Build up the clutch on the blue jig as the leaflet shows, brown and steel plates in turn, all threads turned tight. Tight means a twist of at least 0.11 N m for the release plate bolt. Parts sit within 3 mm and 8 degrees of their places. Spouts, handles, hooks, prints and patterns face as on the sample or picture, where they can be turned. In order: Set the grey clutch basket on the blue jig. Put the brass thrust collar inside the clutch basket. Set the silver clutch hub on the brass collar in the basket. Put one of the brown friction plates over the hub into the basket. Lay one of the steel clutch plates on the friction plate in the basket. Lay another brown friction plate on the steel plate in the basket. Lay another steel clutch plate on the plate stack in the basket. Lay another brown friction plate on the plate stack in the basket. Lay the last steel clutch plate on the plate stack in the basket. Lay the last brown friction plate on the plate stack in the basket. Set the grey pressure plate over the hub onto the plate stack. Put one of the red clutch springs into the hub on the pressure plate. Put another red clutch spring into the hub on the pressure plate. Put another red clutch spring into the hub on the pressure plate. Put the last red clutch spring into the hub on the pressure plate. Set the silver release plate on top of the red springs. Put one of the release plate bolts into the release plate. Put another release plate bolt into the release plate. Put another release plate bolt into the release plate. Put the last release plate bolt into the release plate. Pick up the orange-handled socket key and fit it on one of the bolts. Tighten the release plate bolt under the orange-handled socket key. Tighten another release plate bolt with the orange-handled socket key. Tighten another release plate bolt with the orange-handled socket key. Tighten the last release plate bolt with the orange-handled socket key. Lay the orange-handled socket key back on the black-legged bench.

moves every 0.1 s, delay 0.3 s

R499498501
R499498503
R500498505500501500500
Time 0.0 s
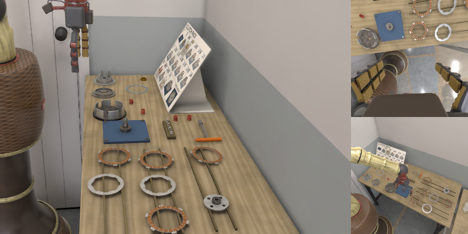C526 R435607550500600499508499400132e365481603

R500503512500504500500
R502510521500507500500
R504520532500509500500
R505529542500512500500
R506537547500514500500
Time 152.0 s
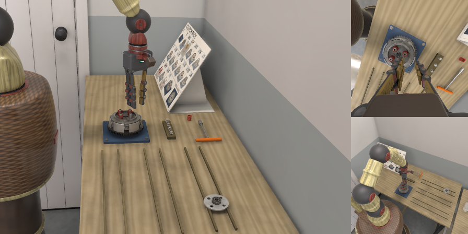C526 R484651588500600499585501553029e421503573

R551515532501534499500
R550515532501533499500
R545514528501530499500
R538511524501525499500
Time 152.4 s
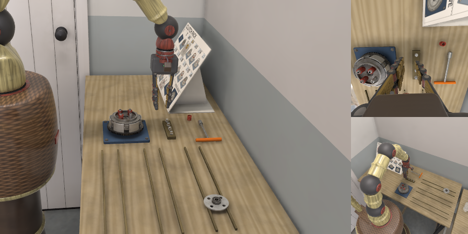C526 R506658601499600499600501508029e437515581

R526507517501518498500
R516503510500512498500
R507500503
R502498500
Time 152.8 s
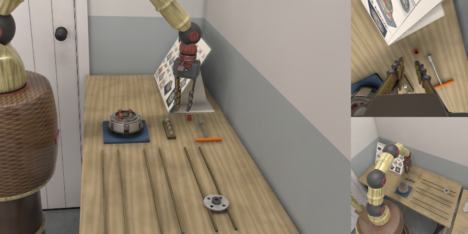C526 R524664612499600500595501468029e448527586

hold
R499498499501500500500
hold
hold
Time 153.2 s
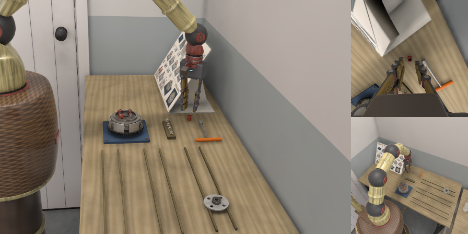C526 R527665614500600499592500461029e449528587

R499501499
R500504500
R500508500
R501511501
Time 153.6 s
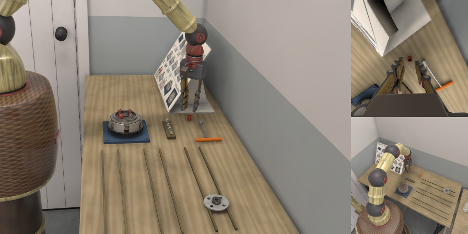C526 R527665614500600500592500461029e450529587

R500513500
R500513500
R500509499
R499505499
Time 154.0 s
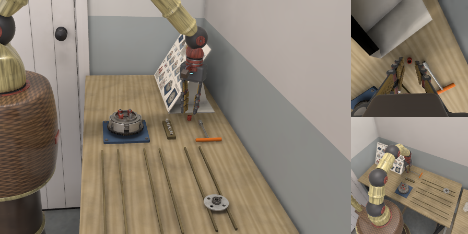C526 R528669614500600500592500461029e452532588

hold
hold
R499498499500500500482
hold
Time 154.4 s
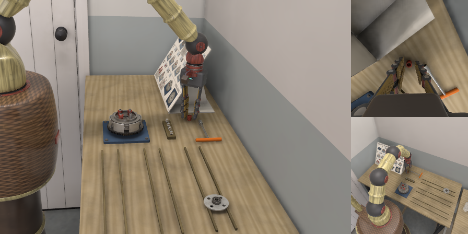C526 R528673614500600500592500461029e453534588

hold
hold
hold
hold
hold
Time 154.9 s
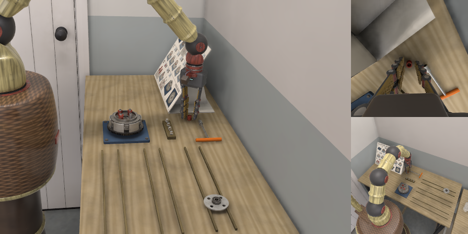C526 R528673614500600500592500461025e453534588

hold
R499498499500500499496
hold
hold
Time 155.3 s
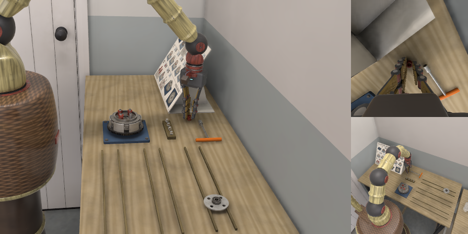C526 R528673614500600500592500461015e453534588

hold
hold
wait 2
R499494499
R498488498500501500500
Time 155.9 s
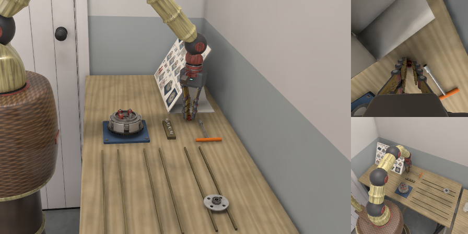C526 R528673614500600500592500461014e452534588

R495482496500506500500
R490479494500511500500
R483477491500519500500
R477477487500526501500
R474479484500532501500
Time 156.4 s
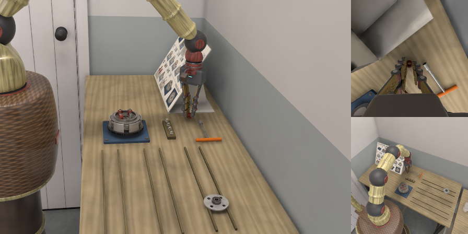C526 R527669614501600500590499456014e450529587

R471482483500535501500
R470484483500537501500
R470484483500537500500
R470484483500537500500
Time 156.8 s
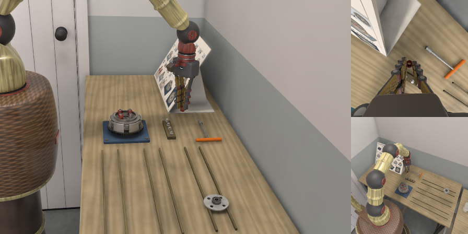C526 R517661609501600500567500425014e442519583

R469484483500537501500
R469484483500537501500
R470484482500537501500
R472485482500537501500
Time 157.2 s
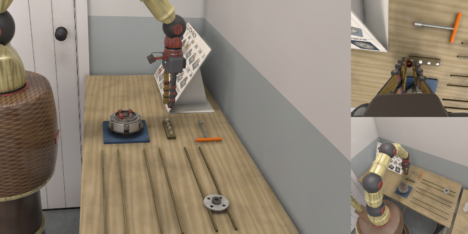C526 R505654603501600500520500402014e432510579

R474487483500537501500
R477490484499536501500
R481492486499536501500
R484496486500537501500
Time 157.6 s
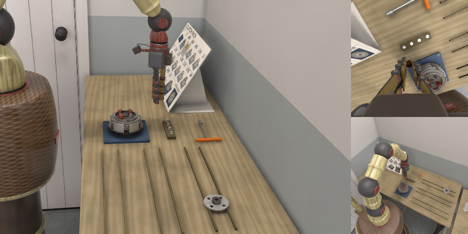C526 R493649596501600501467501406014e422502574

R487498486500537500500
R488498486500537500500
R488498487500537500500
R488498487500537500500
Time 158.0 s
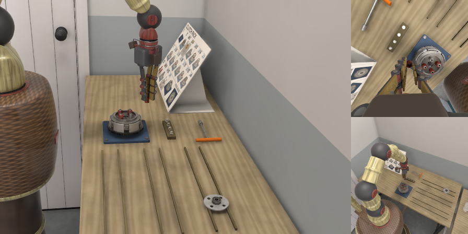C526 R485647591500600500424500435014e417499572

R488498487500537500500
R488499487500537501500
R488499487500536501500
R489500487500535500500
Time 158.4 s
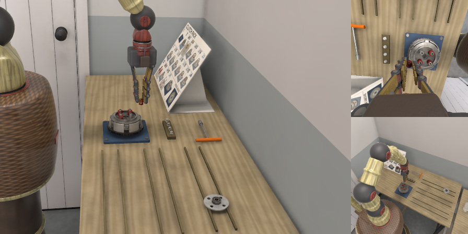C526 R480647586501600500402501482014e413497569

R490501488500533500500
R491504489500527500500
R493505492499520500500
R495506495499512500500
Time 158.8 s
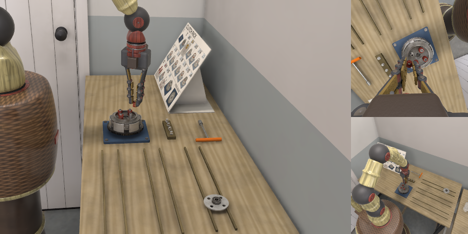C526 R476647581501600501406500533014e411496567

R497505498500506500500
hold
R499500499
hold
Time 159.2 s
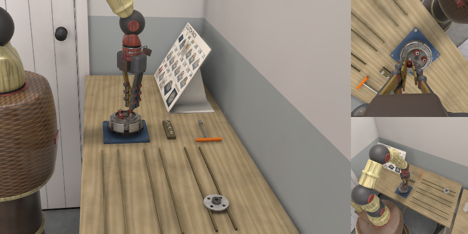C526 R473650579500600500417500556014e411497567

hold
R499499499
R499500499
R499502499
R499503499
R499503499
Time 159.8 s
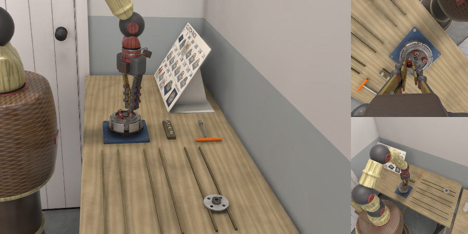C526 R473651579500600500418500557014e412497567

R499503499
R499503499
hold
R499500499
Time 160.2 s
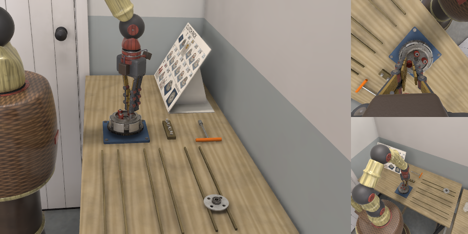C526 R473652579500600500418500557014e413498567

hold
hold
hold
R499500499
R499502499
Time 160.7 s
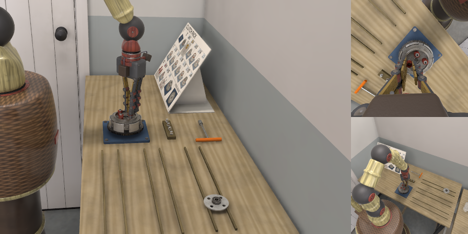C526 R473654579500600500418500557014e414499567

R499505499
R499507499
R499507499
R500504499
hold
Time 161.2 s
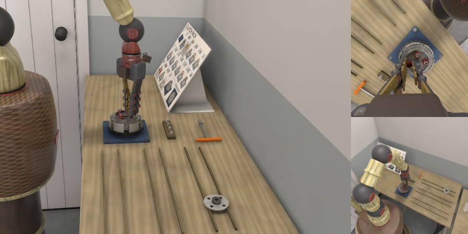C526 R473656579500600500418500557014e415500567

R499499499
hold
hold
R499498499500500500510
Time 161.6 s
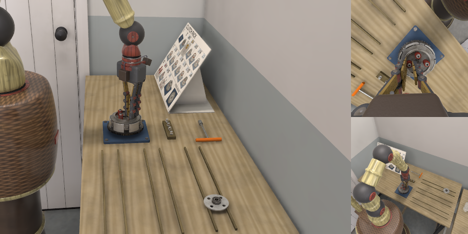C526 R473657579500600500418500557014e416501568

R500499499500500500509
hold
R499499499
hold
hold
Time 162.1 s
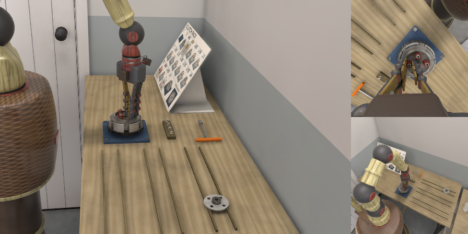C526 R474658579500600500418500557016e417501568

R499498499
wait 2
R499494499
R500488498
R502480496
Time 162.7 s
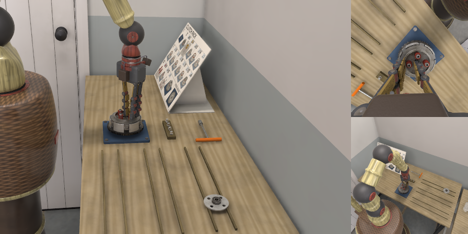C526 R473658579500600500418500557024e416501568

R505475492500500500516
R512478482
R520485472
R530495460
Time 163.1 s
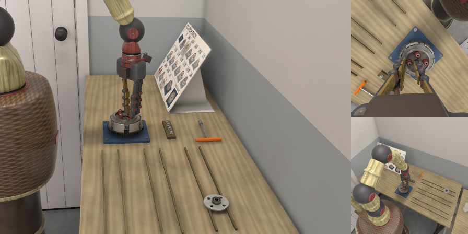C526 R474652578501600500418500557024e412497566

R536503452
R538508448
R539508448
R538508447
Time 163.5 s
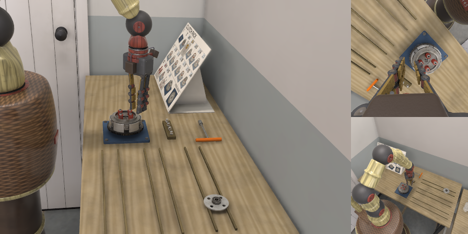C526 R483648565500600501418500557031e418499560

R538509447
R539509447
R540509447
R539509447
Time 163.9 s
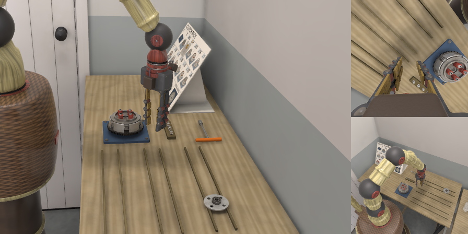C526 R499652543499600501418499557040e430506549

R539509448
R539509448
R539509448
R540509448
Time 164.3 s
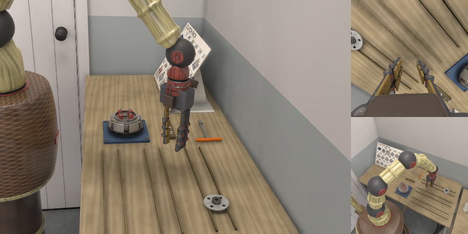C526 R515656520499600501418499557040e442516538

R539508450
R535507455
R530506462
R521504473
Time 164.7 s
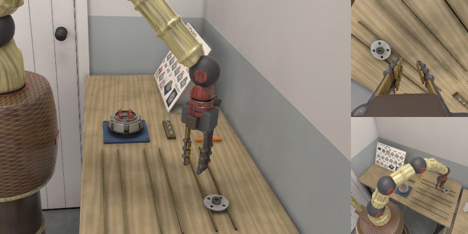C526 R530660497499600501418499557040e452530526

R513502484
R506499493
hold
hold
